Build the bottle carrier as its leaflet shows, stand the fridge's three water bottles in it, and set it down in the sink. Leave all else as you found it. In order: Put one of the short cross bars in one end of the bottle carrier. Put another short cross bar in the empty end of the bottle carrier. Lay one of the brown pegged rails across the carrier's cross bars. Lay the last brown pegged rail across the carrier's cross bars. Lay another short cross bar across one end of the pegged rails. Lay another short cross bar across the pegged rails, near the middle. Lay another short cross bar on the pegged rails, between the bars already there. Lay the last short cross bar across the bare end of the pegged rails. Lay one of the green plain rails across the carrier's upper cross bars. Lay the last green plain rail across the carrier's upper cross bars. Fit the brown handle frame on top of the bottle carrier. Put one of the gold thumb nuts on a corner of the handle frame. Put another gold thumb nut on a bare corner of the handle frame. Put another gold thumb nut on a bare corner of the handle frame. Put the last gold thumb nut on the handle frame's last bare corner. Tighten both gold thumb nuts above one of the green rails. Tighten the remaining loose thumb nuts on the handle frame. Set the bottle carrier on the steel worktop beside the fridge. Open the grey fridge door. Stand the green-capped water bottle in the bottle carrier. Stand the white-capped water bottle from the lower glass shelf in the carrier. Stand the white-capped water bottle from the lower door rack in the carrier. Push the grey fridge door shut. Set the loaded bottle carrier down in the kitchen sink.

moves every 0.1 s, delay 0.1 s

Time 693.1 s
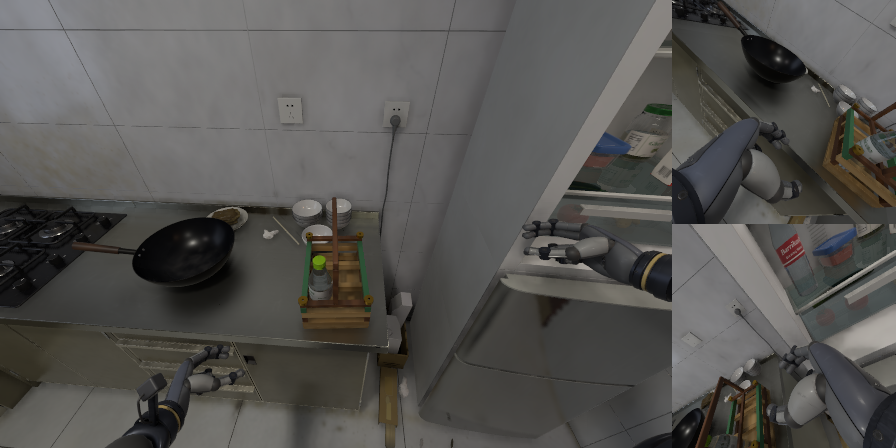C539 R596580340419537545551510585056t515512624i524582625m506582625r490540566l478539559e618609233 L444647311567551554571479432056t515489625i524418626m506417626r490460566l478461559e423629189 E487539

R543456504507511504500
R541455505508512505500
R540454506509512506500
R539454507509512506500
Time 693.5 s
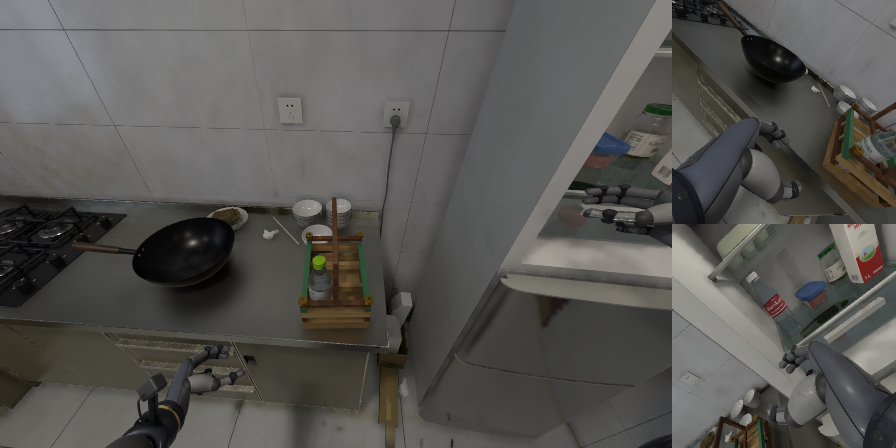C539 R615561342425527561564505577056t515512624i524582625m506582625r490540566l478539559e622605239 L444647311567551554571479432056t515489625i524418626m506417626r490460566l478461559e423629189 E487539

R538453508510512506500
R537453510510512506500
R535455512510511505500
R530463522508510504500e512476516
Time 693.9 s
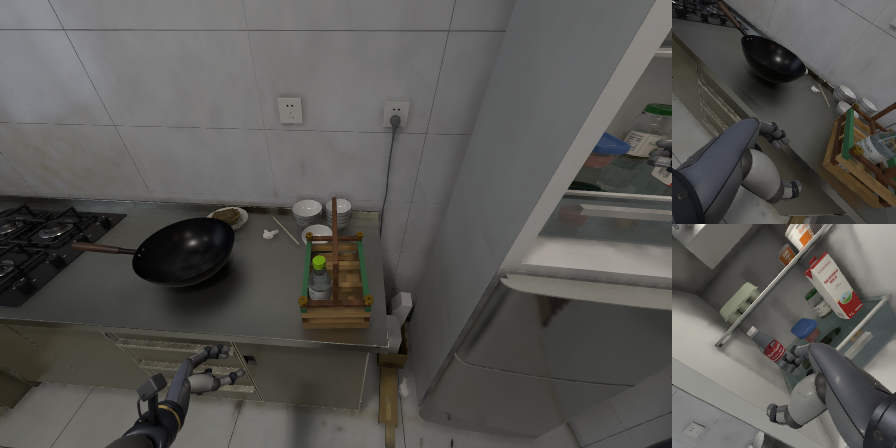C539 R632540346435511575576502565056t515512624i524582625m506582625r490540566l478539559e627599247 L445647311567551554571479432056t515489625i524418626m506417626r490460566l478461559e424629189 E487539

R525473533506508504500e513472515
R516485541
R509494544502502501500
R505499546
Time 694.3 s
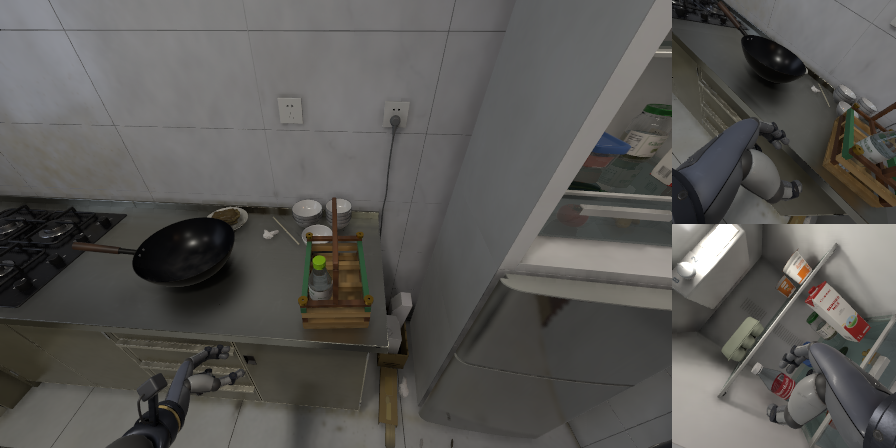C539 R643527359443501582582500557056t515512624i524582625m506582625r490540566l478539559e632588254 L445647311567551554571479432056t515489625i524418626m506417626r490460566l478461559e424629189 E487539

R504501546
R504502546
R503502544
R503502536
